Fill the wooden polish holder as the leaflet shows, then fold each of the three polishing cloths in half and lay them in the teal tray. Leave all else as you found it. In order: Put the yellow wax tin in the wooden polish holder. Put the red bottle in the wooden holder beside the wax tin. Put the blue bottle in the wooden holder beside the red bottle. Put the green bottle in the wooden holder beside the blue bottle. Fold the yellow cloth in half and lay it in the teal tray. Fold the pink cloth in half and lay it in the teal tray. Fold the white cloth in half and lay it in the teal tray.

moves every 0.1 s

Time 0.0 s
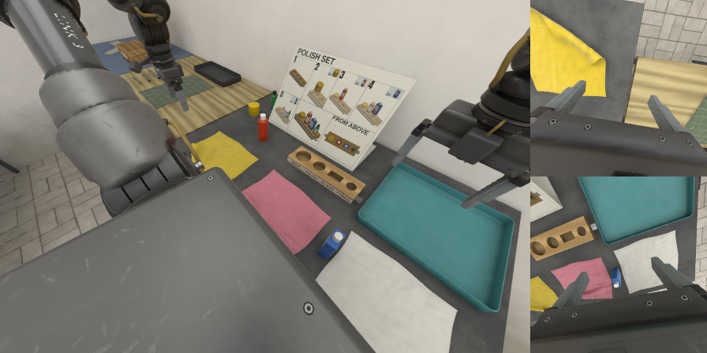C551 R575565302500600500562500421110e570473234 L421584407500600500438500579110e414494345

hold
R500498500 L500498500
R500495500e500495500 L500494500e500495500
R500489500e500489500 L500488500e500489500
R500483499e501482500 L500483499e499482500
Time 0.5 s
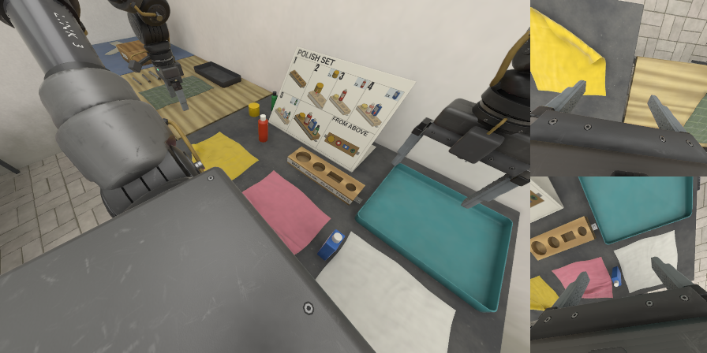C551 R575564302500600500562500421110e570473234 L421584407500600500438500579110e414494345

R500478499e500478500 L500478499e500478500
R500474499e499476499 L500473499e501475499
R500473500e498476498 L500472500e502475499
R500475500e499477499 L501475500e501477500
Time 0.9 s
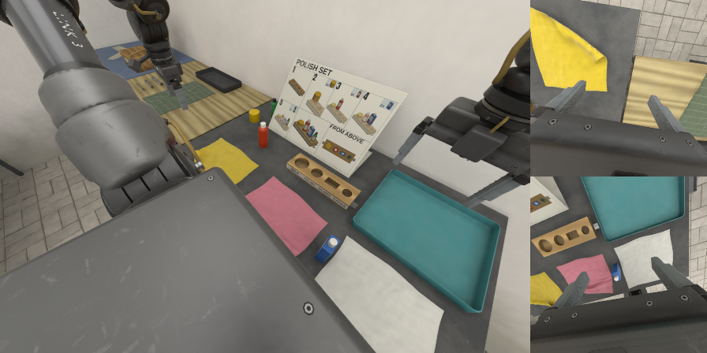C551 R575564302500600500562500421110e570472234 L421583407500600500438500579110e415492345

R501475500e500477499 L501476500e500477500
R500478500e501477500 L500478500e500478500
R500478500e500477500 L500478500e500478500
R500478499e500477500 L500477499e500478500
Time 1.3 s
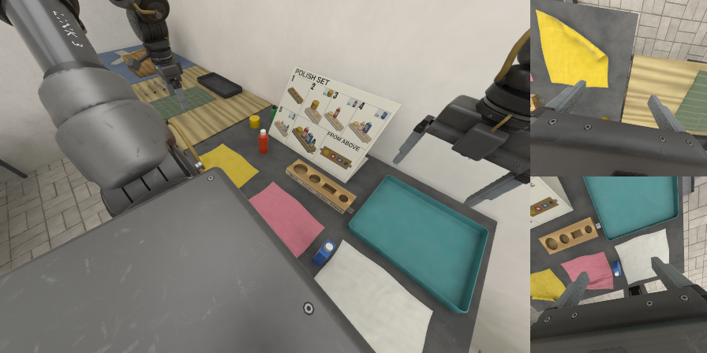C551 R575563302500600500562500421110e570473234 L421582407500600500438500579110e415493345

R500478499e500478500 L500478500e500478500
R500477500e500478500 L500478500e500478500
R500478500e500478500 L500479500e500478500
R501478500e500478500 L500478499e500478500
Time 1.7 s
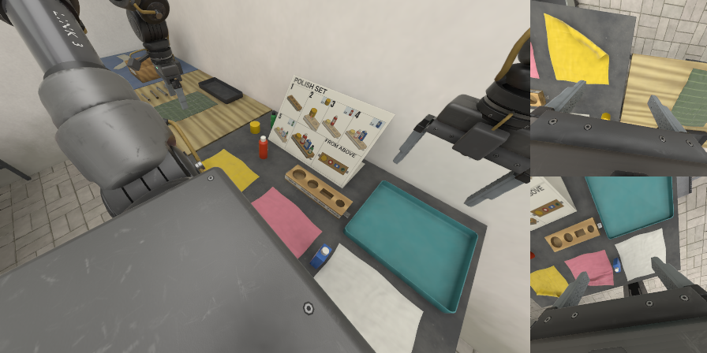C551 R575563302500600500562500421110e570473234 L421582407500600500438500579110e415493345

R500478499e500478500 L500477499e500478500
R500478500e500478500 L500477499e500478500
R500478500e500477500 L501477500e500478500
R500478500e500478500 L500478500e500478500
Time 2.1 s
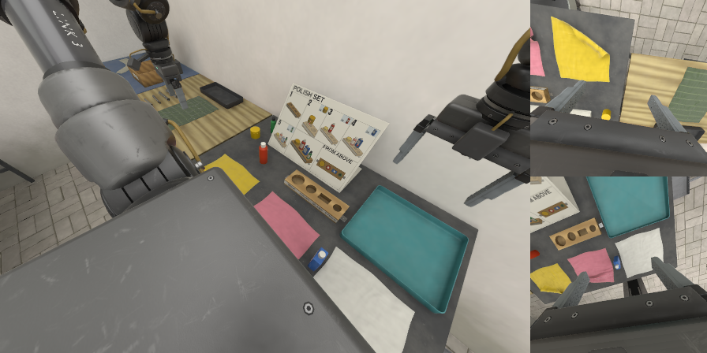C551 R575563302500600500562500421110e570473234 L421582407500600500438500579110e415493345

R500478499e500478500 L500478500e500478500
R500478500e500478500 L500479500e500478500
R501478499e500478500 L500478500e500478500
R500480500e501478501 L500479499e499479501
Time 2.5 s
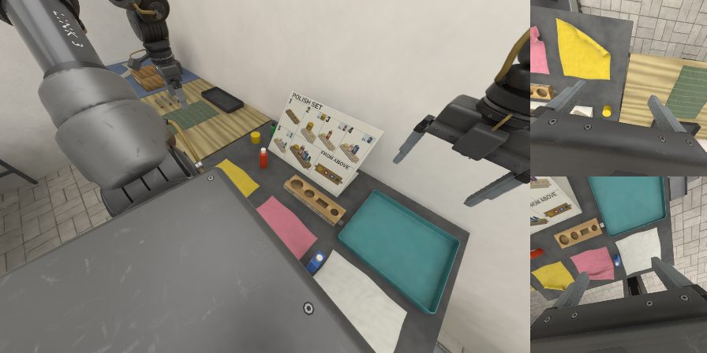C551 R575563302500600500562500421110e570472234 L421582407500600500438500579110e415492345

R500484499e502479502 L500483499e498481502
R500490500e502486502 L501490500e498487501
hold
L500499500
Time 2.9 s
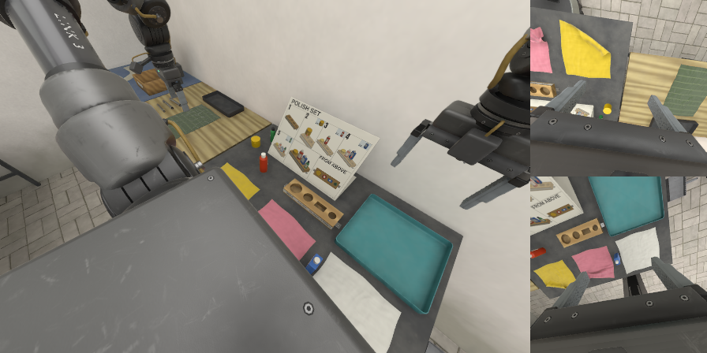C550 R575565302500600500562500421110e570474235 L421584407500600500438500579110e414495346

hold
hold
hold
hold
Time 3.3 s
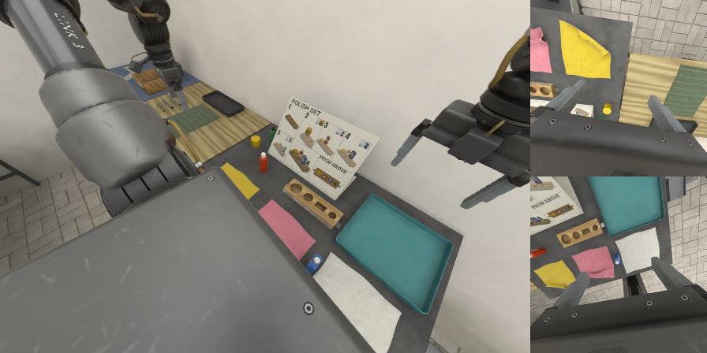C551 R575565302500600500562500421110e570474235 L421584407500600500438500579110e414494345

R501500499500501500500
R502500499500503500500
R503501498501506501500
R505503497501510501500
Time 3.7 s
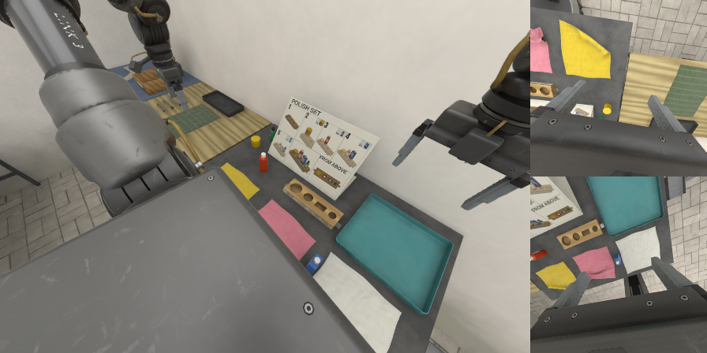C551 R576565301500600500559500419110e571474234 L421584407500600500438500579110e415494345

R507504496501514501500
R509505495501517502500
R511506494501520502500
R513508493501523502500
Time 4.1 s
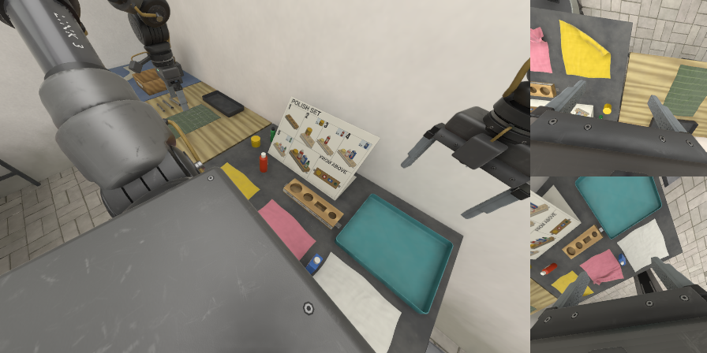C551 R579567300498600502539503408110e577475232 L421584407500600500438500579110e414494345

R514510492501526502500e519504493
R515511491501530503500e521505491
R516512489501532504500
R517513487500535504500
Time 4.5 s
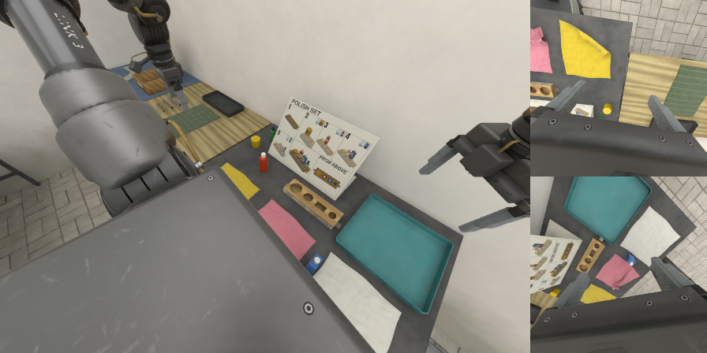C551 R584571297496600504505505400110e586477229 L421584407500600500438500579110e414494345

R518515486500537504500
R519517484499539504500
R520519483499541504500
R520520481498543504500
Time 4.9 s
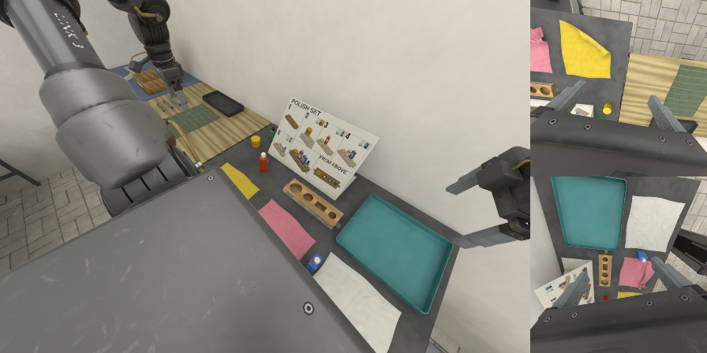C551 R592578290492599507449502414110e598482224 L421584407500600500438500579110e414494345

R520521479498546504500
R520523477498547505500
R520524475497547505500
R520525473496548505500
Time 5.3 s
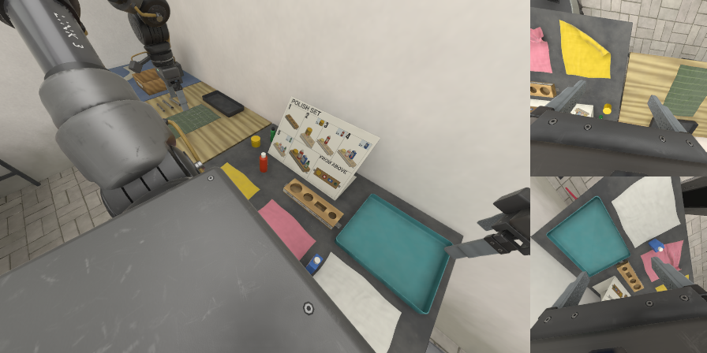C551 R601587282491599509408495462110e610489217 L421584407500600500438500579110e414494345

R519526471496549504500
R517527470496549504500
R516527469496549504500e526525476
R515526468495548504500e525527476
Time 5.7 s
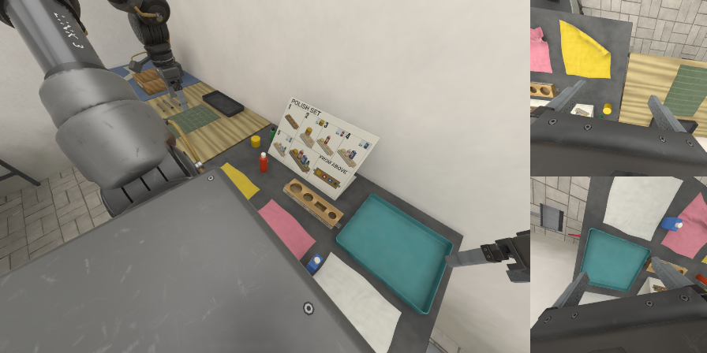C551 R608598270492599510405489528110e621499208 L421584407500600500438500579110e414494345

R514526467495548503500e523527475
R513526466495547503500e520527475
R511526466495546503500e518526474
R509525466495544502500e516526474
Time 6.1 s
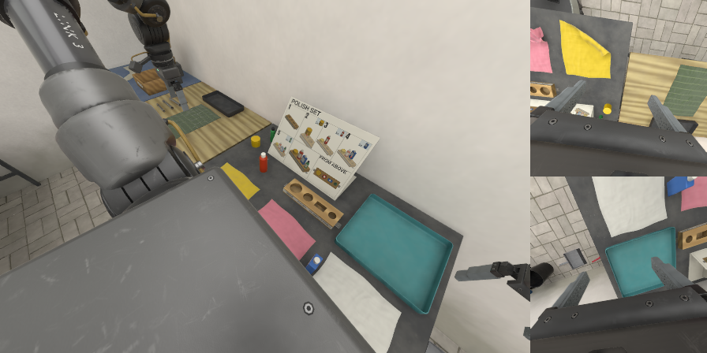C551 R613609257493599508442489581110e629510197 L421584407500600500438500579110e414494345

R508524466496543501500e513525475
R507522467496541501500e511524475
R506520468496540501500e510523475
R504519469496538501500e508522477
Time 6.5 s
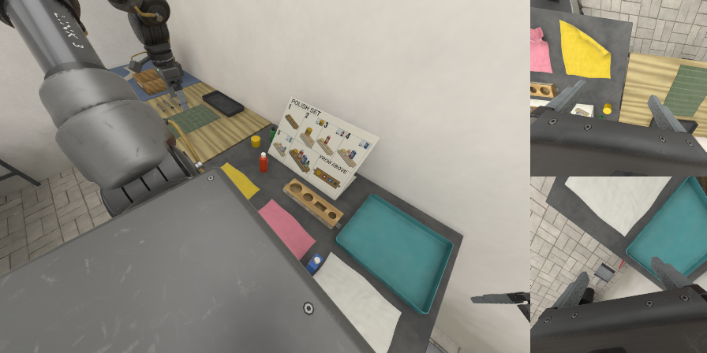C551 R616617245495600506489493599110e634519187 L421584407500600500438500579110e414494345

R503519469496535500500e506520479
R502517471497532500500e504519479
R502515473497530499500e504517479
R501513475497528499500e503516481
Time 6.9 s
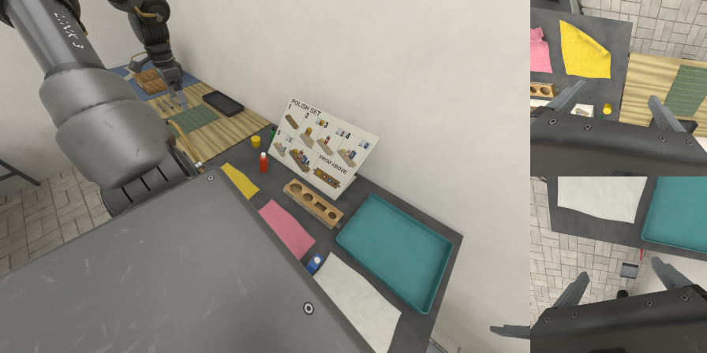C551 R617624233497600504537498593110e636527178 L421584407500600500438500579110e414494345

R501511478497525499500e502513485
R500510480498522499500e501512485
R500508483499519499500e500510487
R500507485499516500500e500509487
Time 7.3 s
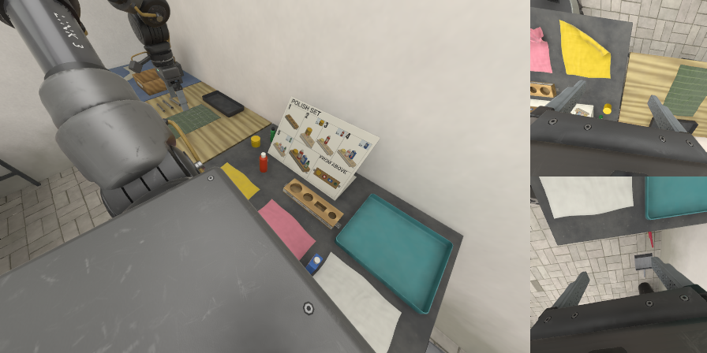C551 R617629224499600501568499574110e637533172 L421584407500600500438500579110e414494345

R500505488499513500500e500507490
R500505490499510500500
R499503494499506499500
R500501497499503499500
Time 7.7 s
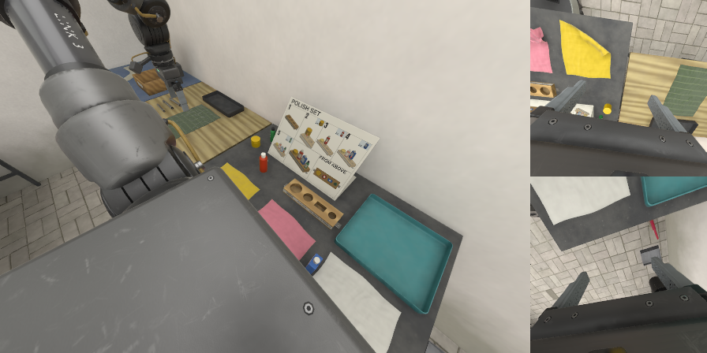C550 R617631220500600500578500563110e637535169 L421584407500600500438500579110e414494346

hold
hold
hold
hold
L501501500500501500500
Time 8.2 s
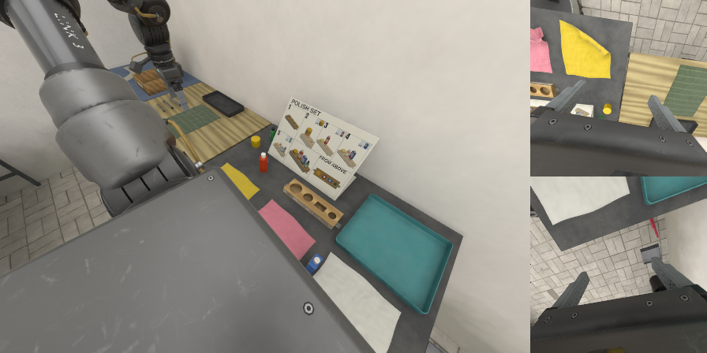C551 R617631219500600500578500562110e637535169 L421584407500600500438500579110e414494345

L504504502500505500500
L508508505500511501500e502507507
L513513507500518501500e503511512
L518518509500524501500e504515516
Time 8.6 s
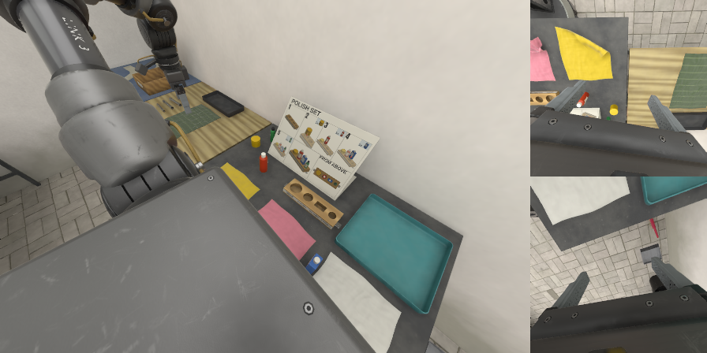C551 R617631219500600500578500562110e637535169 L425588409499600500453500588110e415497348

L523523510499530501500e505519519
L526527510499535501500e505523521
L527530510499539501500e505527522
L527532509500541500500e504529521
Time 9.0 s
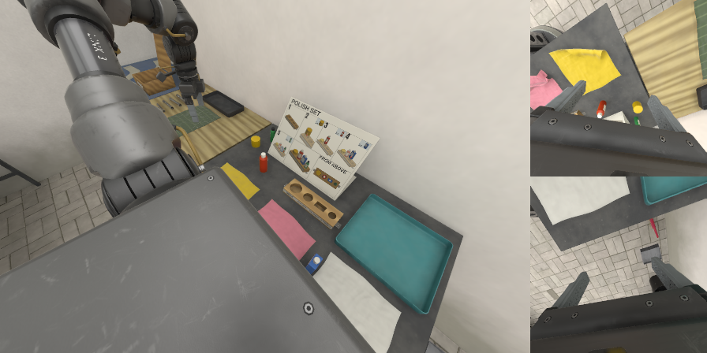C551 R617631219500600500578500562110e637535169 L435599413497600500501500600110e417505356

L527534507500541500500e503532520
L526534505499542499500e502533518
L523533502499542499500e501533516
L519531501499540499500e499533513
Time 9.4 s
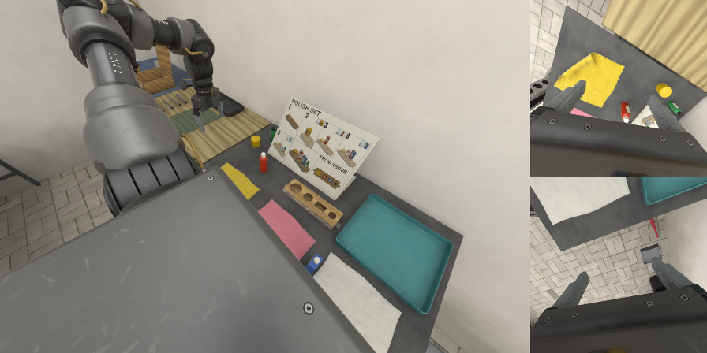C551 R617631219500600500578500562110e637535169 L444612415498600499555502583110e419518364

L516529500500536499500e497533510
L513526499500532498500e497531508
L509522498500528499500e496526505
L506518498500524499500e496521503
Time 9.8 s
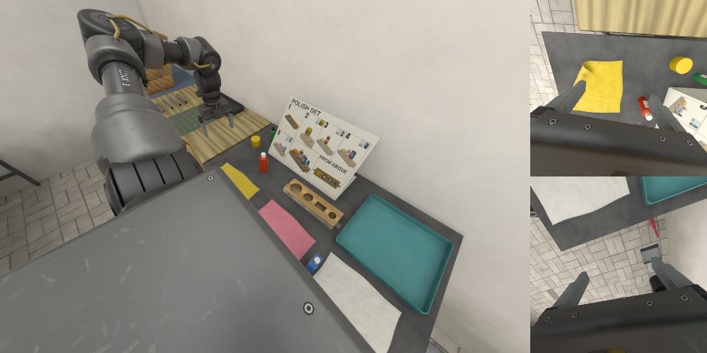C551 R617631219500600500578500562110e637535169 L449622414499600500585501553110e418530367

L504514499500519499500e498518503
L503510499500513499500e497513501
L501505499501507500500e497509500
Le499503500
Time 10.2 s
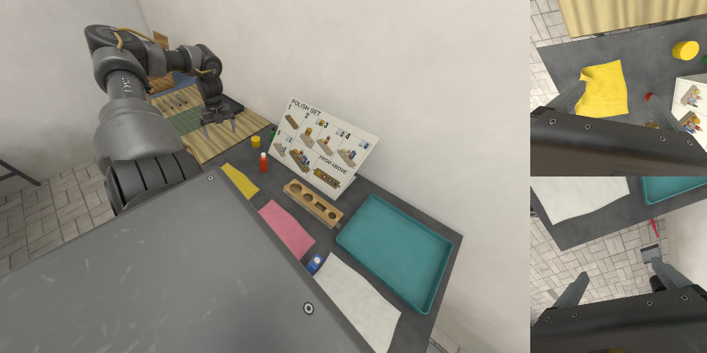C551 R617631219500600500578500562110e637535169 L450626414500600500592500538110e417535368

hold
hold
hold
B499500501
L500500500 B492500507
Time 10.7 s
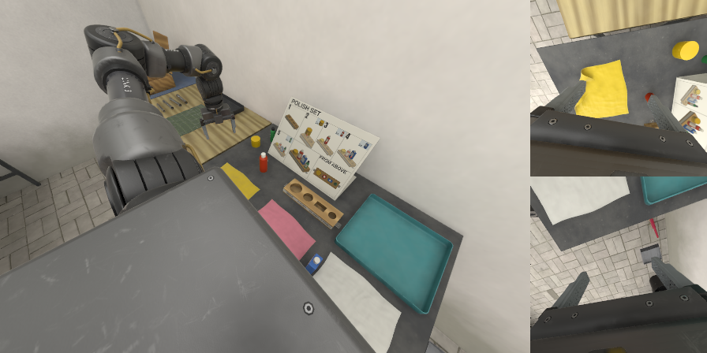C551 R617631219500600500578500562110e637535169 L450626414500600500592500538110e416536368

B480500518
B467499530
L494499497500500499500 B455498541
R494497498 L493499497 B445498549
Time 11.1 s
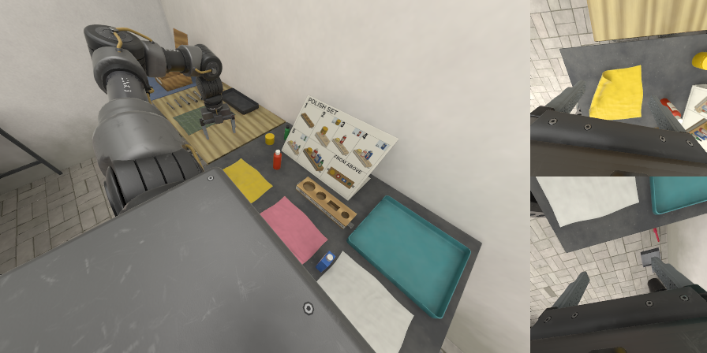C551 R617631219500600499578500562110e636535169 L449626414499600500592501538110e415535367

B438497554
B435497557
R502501500 B434496559
B438497554
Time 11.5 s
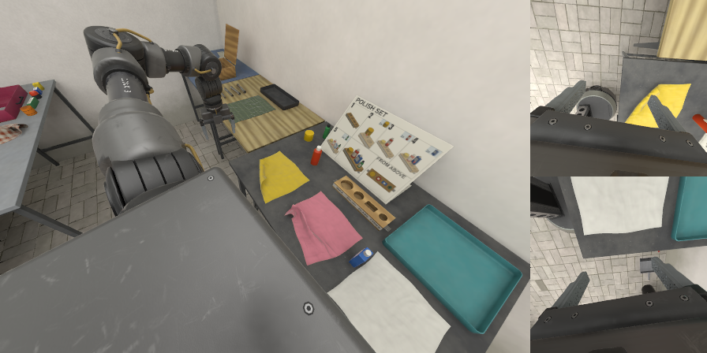C551 R617631220500600500578500562110e637535169 L450626414500600500592500538110e417536367

B442497550
B451498542
R501500499 B463499533
L504500501 B475499522
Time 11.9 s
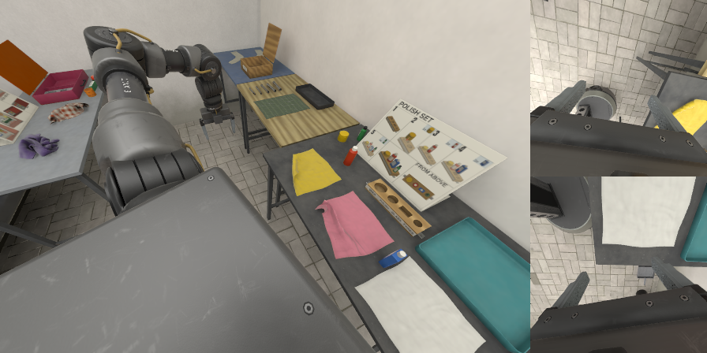C550 R618630220501600500578499562110e639535170 L450626414501600500592499538110e418536368

R504502501500500501500 B489499510
R504502501 L506500502 B502500505
L505501502 B515500508
B527500516
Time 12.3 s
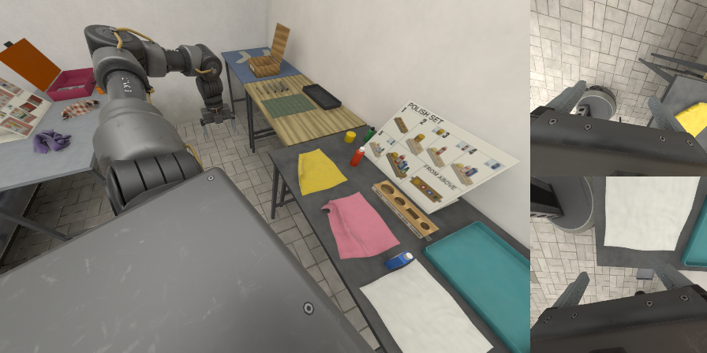C550 R617631220500600500578500562110e637535170 L450625414500600500592500538110e417536369

B538500523
L500502502 B547501529
B555501534
R501501502 L500501501 B562502537
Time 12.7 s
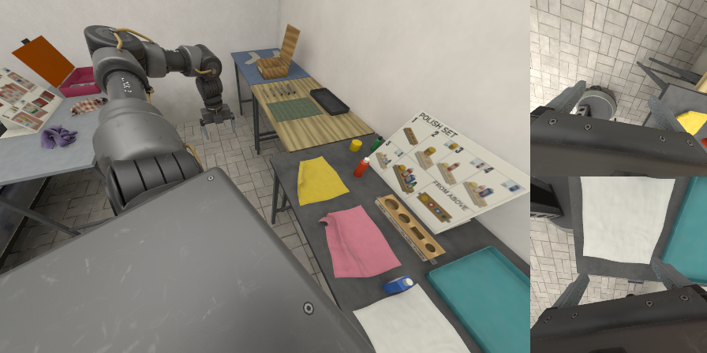C550 R617631220500600500578500562110e637535169 L450626414500600500592500538110e417536368

B566502539
B568502540
B569502539
B568503539
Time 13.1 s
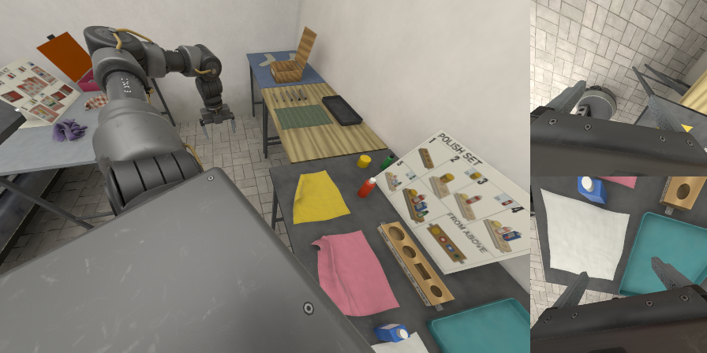C550 R617631220500600500578500562110e637535169 L450626414500600500592500538110e416536368

B564502538
B558502533
B550502528
B541501525
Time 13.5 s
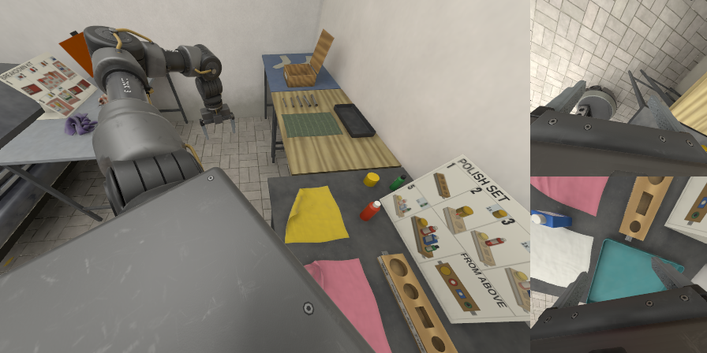C551 R617631219500600500578501562110e636535169 L450626414500600500592500538110e415536367

B531501516
R498499497 L499499499 B520501510
hold
L499498498 B501501495
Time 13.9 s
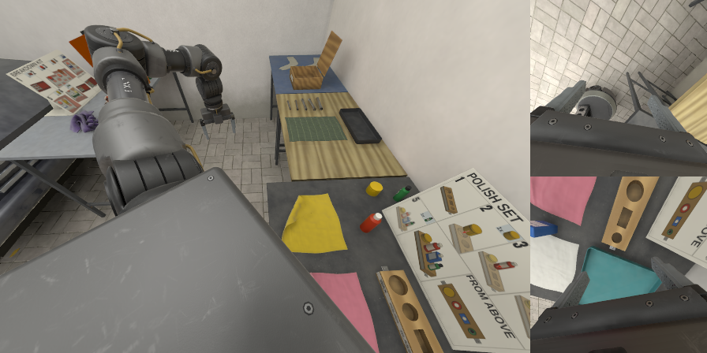C551 R617631219500600499578501562110e636535168 L450626414500600500592500538110e416536367

B499501484
B500501473
L503500501 B500501463
R503501500 B500501453
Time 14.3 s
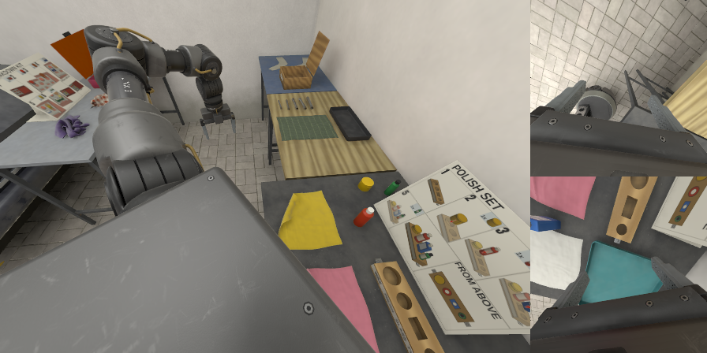C550 R617631219500600500578500562110e637535169 L451626414500600500592500538110e417536368

B500501444
B500501437
L500498498 B499501430
R499500498 L501499499500501500500 B499500425
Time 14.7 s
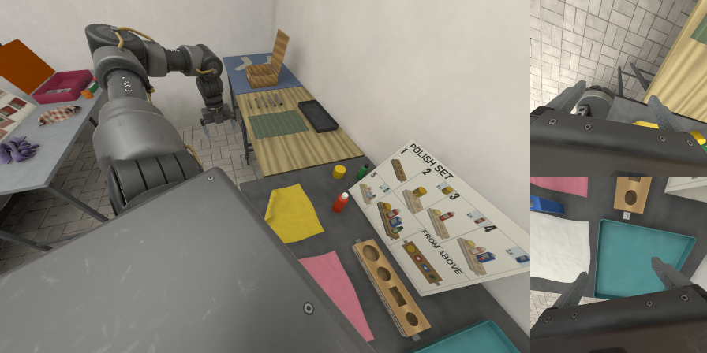C551 R617631219500600500578500562110e637535169 L451626414500600500592500538110e417535368

R500500499500501500500 B500500421
B500501419
B500501416
B500501416
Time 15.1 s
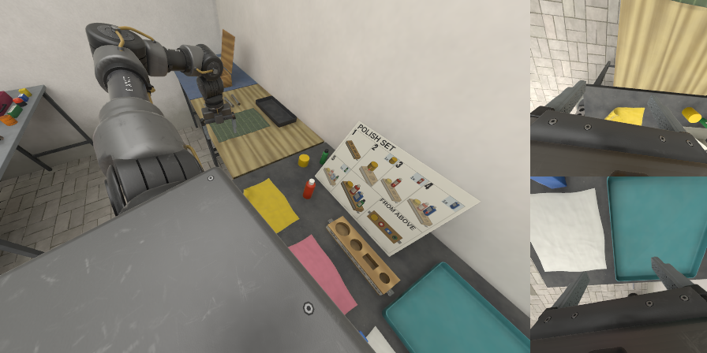C551 R617631219500600500579500561110e637535168 L451626414500600500593500537110e417535368

B500501419
B500501421
B500501427
B500501432
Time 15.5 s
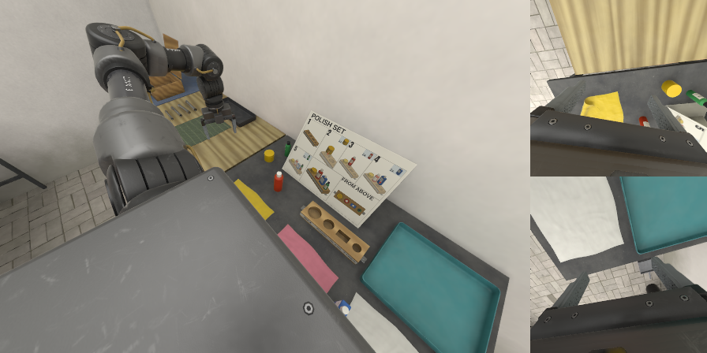C551 R617631219500600500579500562110e637535168 L451626414500600500593500537110e417535368

B500501439
B501501447
L499500499 B501501456
R500500501 L499500500 B501501466
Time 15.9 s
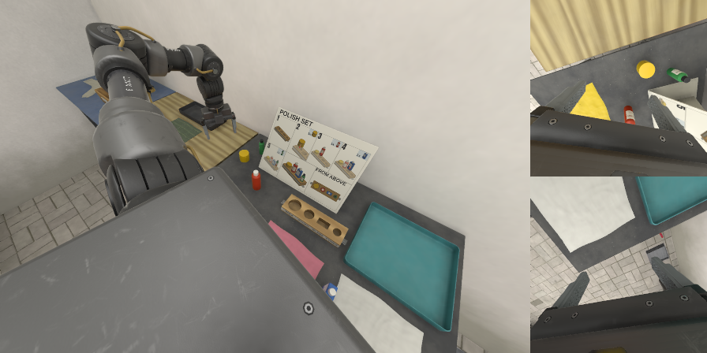C550 R617631219500600500579500562110e636535166 L451626414500600500593500537110e419535369

B500501476
L498500500 B500501487
R499500501500499500500 L497500500500499500500
hold
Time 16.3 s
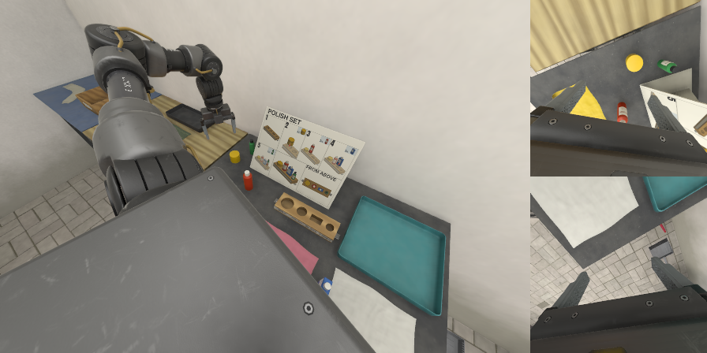C551 R617631219500600500579500562110e637535169 L450626414500600500593500537110e417535368

hold
hold
hold
hold
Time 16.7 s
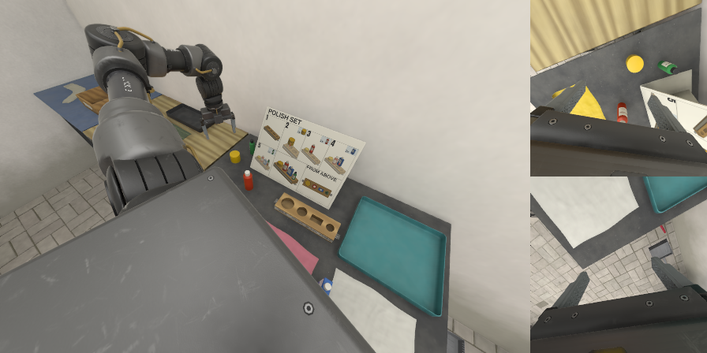C551 R617631219500600500578500562110e637535169 L450626414500600500592500538110e417535368

hold
hold
B500500500
L498501500
L496502501500499500500
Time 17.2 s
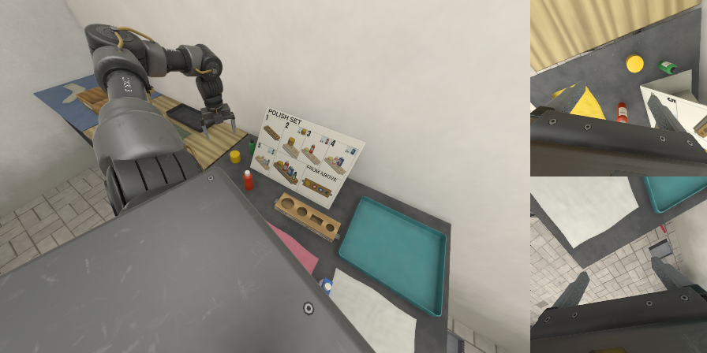C551 R617631219500600500578500562110e637535169 L450626414500600500592500538110e417535368

L493503501500498499500
L490505502500497499500
L487508502500496499500
L485511502500495499500
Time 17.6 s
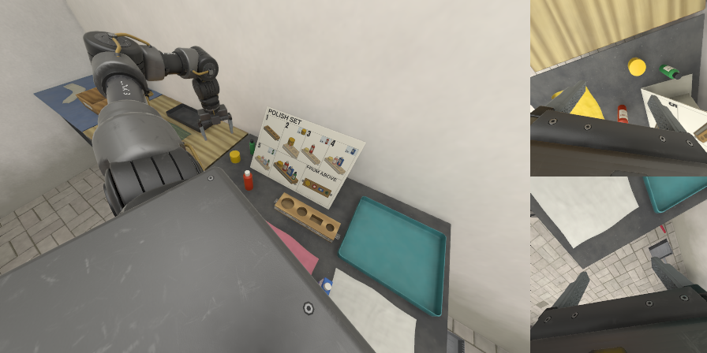C551 R617631219500600500578500562110e637535169 L446628415501600500591499542110e414539367

L486514502500495499500
L487516501500496499500e493513497
L488519500499496499500e494517498
L490521500499496498500e494521498
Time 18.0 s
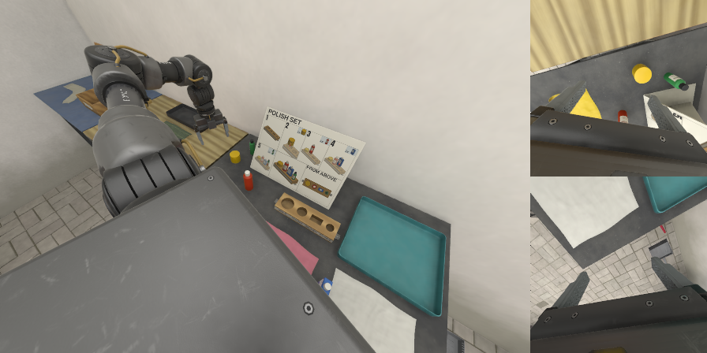C551 R617631219500600500578500562110e637535169 L441634415503600499588498547110e411545366

L493524500499497499500
L498524500499498499500
L502525500498498499500
L507524501498499499500e508524504
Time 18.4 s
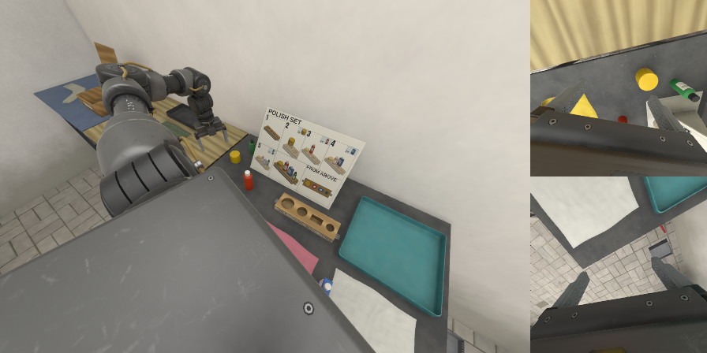C551 R617631219500600500578500562110e637535169 L439644415505600497586497551110e412554366

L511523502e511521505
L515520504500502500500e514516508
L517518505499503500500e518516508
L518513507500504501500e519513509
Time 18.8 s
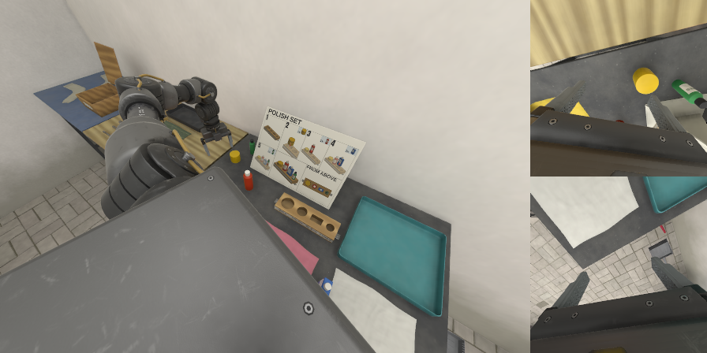C551 R617631219500600500578500562110e637535169 L445652417505600496587497549110e417561369

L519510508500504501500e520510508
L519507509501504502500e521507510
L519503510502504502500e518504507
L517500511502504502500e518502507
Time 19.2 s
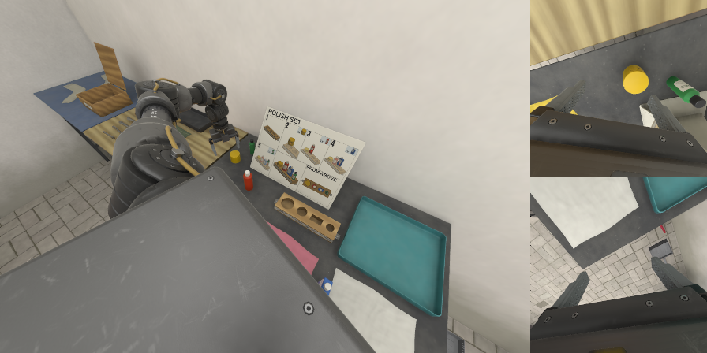C551 R617631219500600500578500562110e637535169 L452655420503600496590499544110e425564372

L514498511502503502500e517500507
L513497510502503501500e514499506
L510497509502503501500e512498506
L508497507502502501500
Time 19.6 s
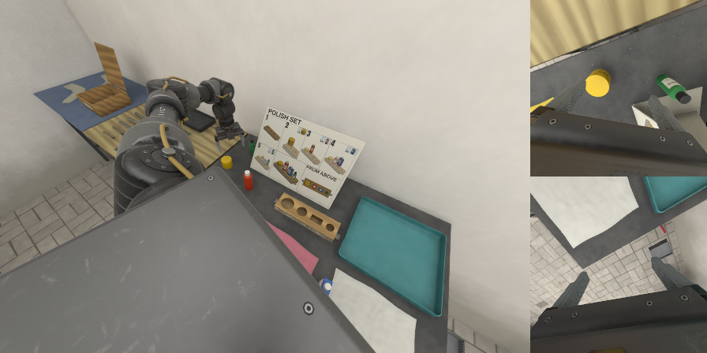C551 R617631219500600500578500562110e637535169 L457654424501600499592500540110e431564375

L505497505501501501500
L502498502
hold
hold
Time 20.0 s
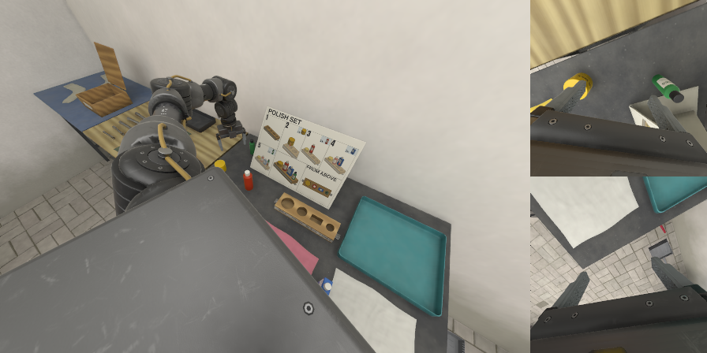C551 R617631219500600500578500562110e637535169 L459654426500600500592500539110e433564376

L495505494500500500492
L489511487501500500473
L480518479
L475523474500500500466
